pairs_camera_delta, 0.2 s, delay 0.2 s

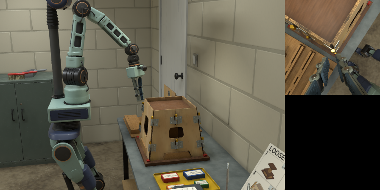R -14 13 1839, 18 98 13, -55 21 -81, 20. Base. Camera 742, -2 -97 -25

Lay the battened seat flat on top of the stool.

position x=+0 y=-23 z=+69 rotation rx=-16.3 ry=-28.0 rz=-13.1 grip=+21
